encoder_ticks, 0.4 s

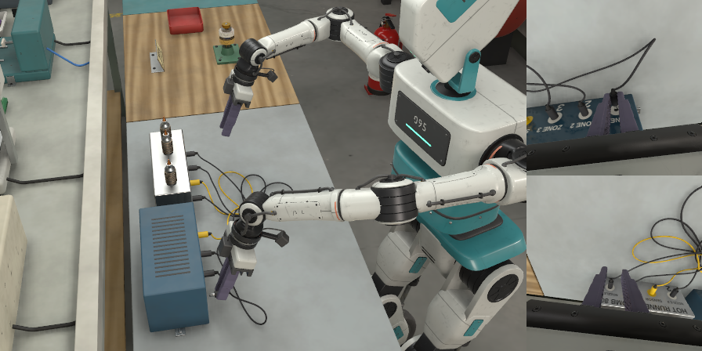R joints 81 94 -82 106 -99 72 -152, 432 -530 928, 33 -9 -94, 24 97 0, 29. L joints 96 -2 -122 49 104 -54 37, 659 1 859, 33 -8 -94, 24 97 0, 15. Torso joints 346. Base. Camera 994 1015 2052, -32 -72 -62, -91 41 -1
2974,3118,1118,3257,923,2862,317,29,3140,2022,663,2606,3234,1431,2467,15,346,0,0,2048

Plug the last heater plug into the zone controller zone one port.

2974,3116,1117,3254,923,2862,316,29,3100,1977,688,2477,3249,1405,2389,0,346,0,0,2048
